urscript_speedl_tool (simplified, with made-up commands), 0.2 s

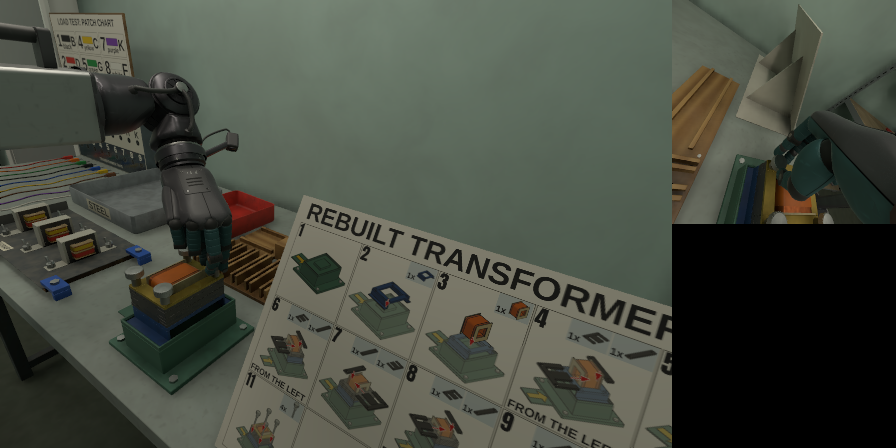R -156 269 423, 0 100 0, 59 0 -81, 9, tips 7 35 120, 24 60 122, 5 59 123, -8 29 64, -17 31 56. Base. Camera 402, 3 42 91, 100 -8 0

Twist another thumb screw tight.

speedl(in_tool([0.002, 0.002, -0.001, -0.01, 0.00, 0.02]), a=5)
rq_move(255)
set_thumb([-0.073, -0.093, 0.055])
set_index([0.012, 0.033, 0.009])
set_middle([0.018, 0.068, 0.037])
set_ring([0.001, -0.007, 0.005])
set_little([0.000, 0.000, 0.000])
set_base([0.000, 0.000, 0.00])
